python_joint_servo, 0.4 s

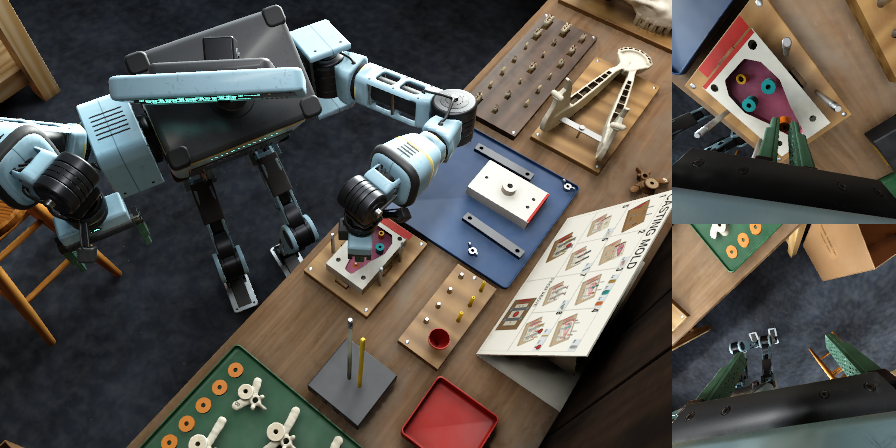R joints 30 131 36 109 138 -98 38, 381 -323 279, 0 0 -100, 0 -100 0, 110. L joints 135 32 -86 104 101 -97 132, 496 121 82, -1 1 -100, 86 -52 -1, 14. Torso joints 279. Base. Camera 1021 -187 1201, -47 22 -85, 45 89 -1
right.servo_j([0.522, 2.289, 0.624, 1.900, 2.410, -1.706, 0.660])
right.gripper.move(0.110)
left.servo_j([2.352, 0.555, -1.498, 1.808, 1.756, -1.700, 2.296])
left.gripper.move(0.014)
torso.move(0.279)
base.move(0.000, 0.000, 0.000)

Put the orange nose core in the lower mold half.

right.servo_j([0.522, 2.288, 0.624, 1.900, 2.410, -1.706, 0.660])
left.servo_j([2.341, 0.526, -1.501, 1.791, 1.742, -1.686, 2.308])
left.gripper.move(0.000)
